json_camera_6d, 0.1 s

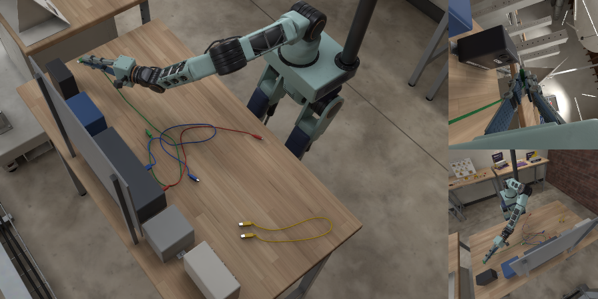R -486 -318 1736, -93 -29 22, -3 -55 -83, 9. Base. Camera 1451, 3 -53 -85
{"arm": {"position": [-0.486, -0.318, 1.736], "rotation": [-0.361, 0.783, -0.506, -0.029, -0.552, -0.833], "gripper": 0.009}, "base": [0.000, 0.000, 0.000]}

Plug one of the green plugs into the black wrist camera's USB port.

{"arm": {"position": [-0.490, -0.314, 1.747], "rotation": [-0.361, 0.783, -0.506, -0.029, -0.552, -0.833], "gripper": 0.000}, "base": [0.000, 0.000, 0.000]}
